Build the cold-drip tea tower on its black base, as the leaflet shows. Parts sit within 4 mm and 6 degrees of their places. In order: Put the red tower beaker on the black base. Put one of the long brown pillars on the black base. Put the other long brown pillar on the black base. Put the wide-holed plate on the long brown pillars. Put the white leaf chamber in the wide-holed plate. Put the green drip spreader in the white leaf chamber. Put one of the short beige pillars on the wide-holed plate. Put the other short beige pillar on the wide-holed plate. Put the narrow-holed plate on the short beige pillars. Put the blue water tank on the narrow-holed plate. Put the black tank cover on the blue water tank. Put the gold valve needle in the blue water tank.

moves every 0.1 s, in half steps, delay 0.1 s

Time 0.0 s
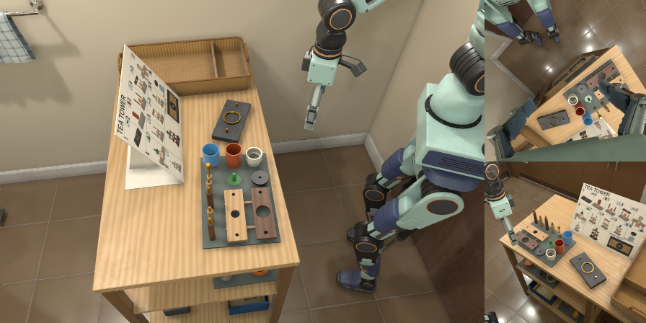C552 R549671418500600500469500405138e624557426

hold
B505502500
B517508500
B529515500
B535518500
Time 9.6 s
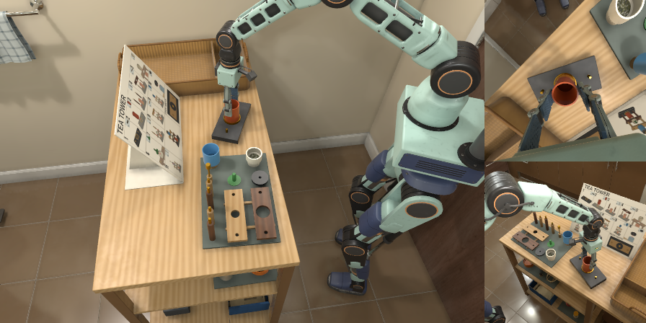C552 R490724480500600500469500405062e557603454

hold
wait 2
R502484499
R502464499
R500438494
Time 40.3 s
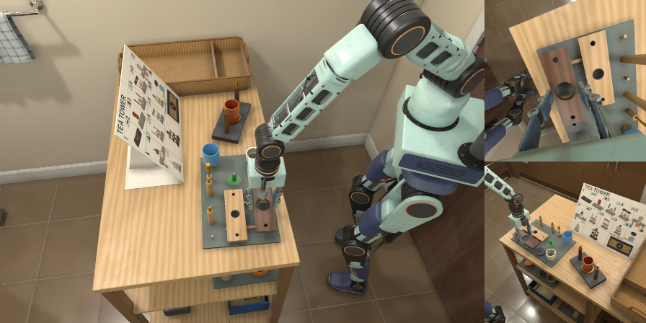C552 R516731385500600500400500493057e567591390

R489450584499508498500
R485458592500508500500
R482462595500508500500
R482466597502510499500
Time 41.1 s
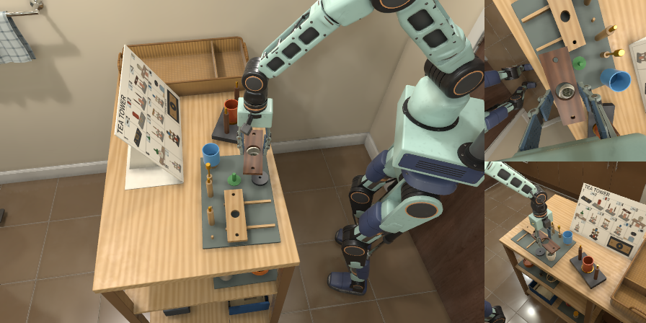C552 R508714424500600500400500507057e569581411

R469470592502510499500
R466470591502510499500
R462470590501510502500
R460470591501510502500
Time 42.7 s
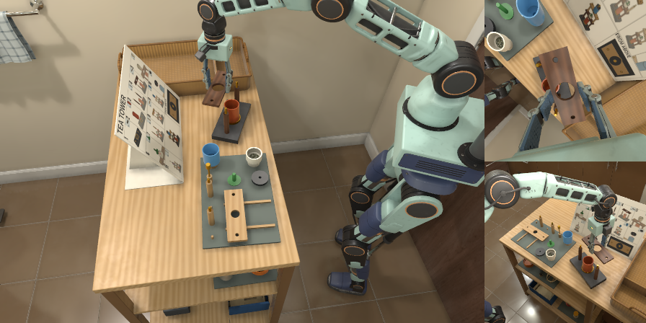C552 R479704483500600500403500526057e553605444

hold
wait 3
R513500496
R529500492
R544498487
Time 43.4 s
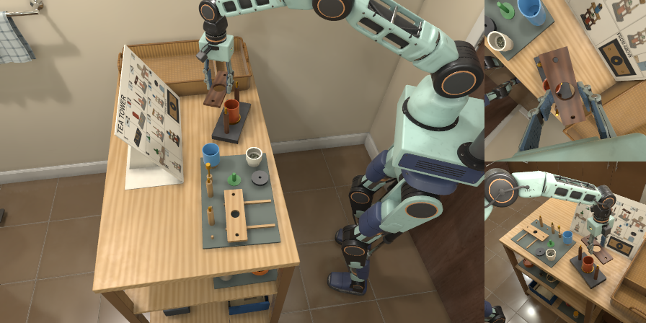C552 R481704482500600500403500526057e553604444

R550500487
R539506491499502498500
R521512494
R508510498
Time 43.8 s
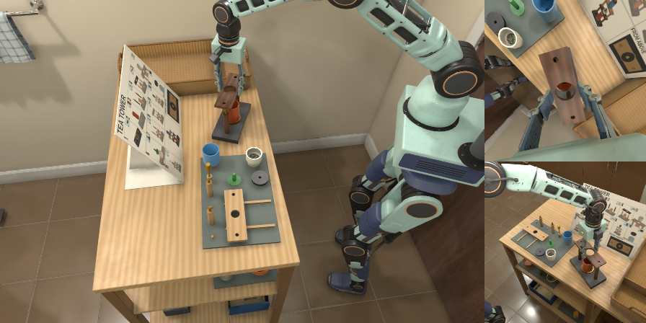C552 R490705480500600500404500527057e557595440

hold
hold
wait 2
R500502500
R500504500
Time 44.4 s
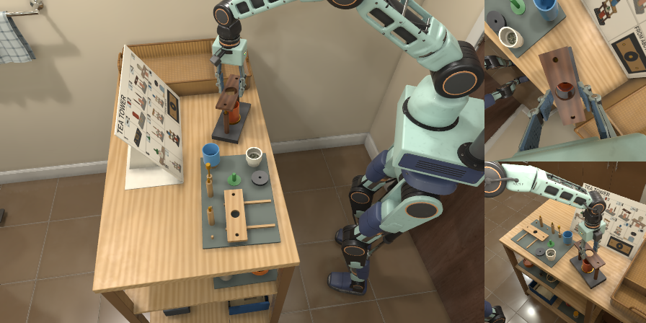C552 R490706480500600500404500527057e557595440

R500506500
R500508500
R500508500
R500508500
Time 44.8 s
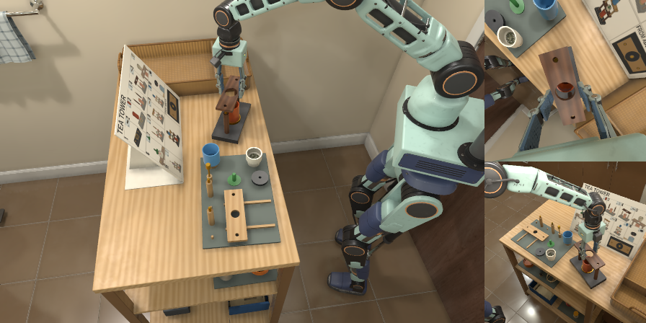C552 R490707480500600500404500527057e557596440

R500510500
R500512500
R500512500
R500510500
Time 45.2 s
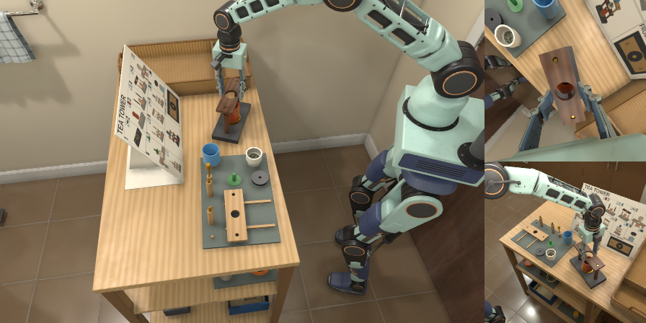C552 R490709480500600500404500527057e556597441

R500510500
R500510500
R500510500
R500510500
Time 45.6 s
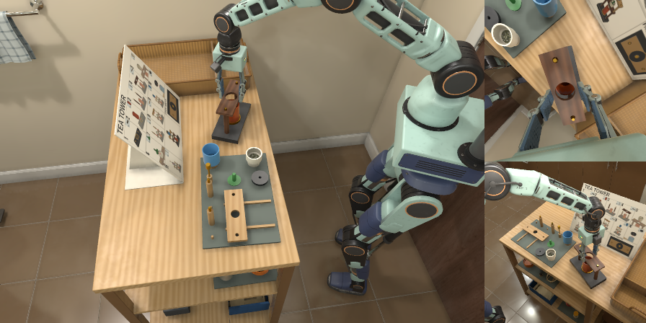C552 R490712480500600500404500527057e556598441

R500510500
R500506500
R500504500
R500506500
R500508500
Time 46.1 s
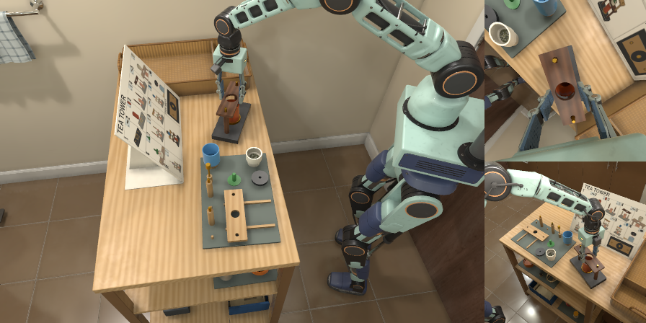C552 R490713480500600500404500527057e555599441

R500500500
hold
hold
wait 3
R500500500500500500512
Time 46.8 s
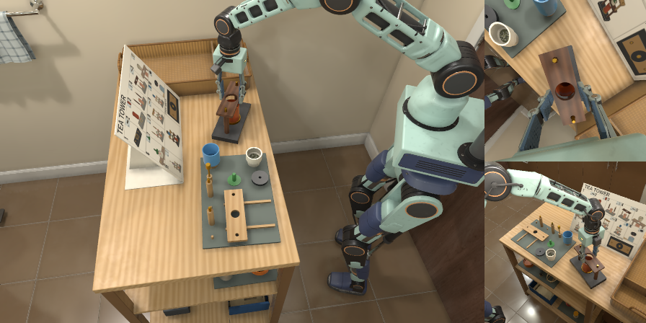C552 R490713480500600500404500527057e555599441

hold
hold
hold
hold
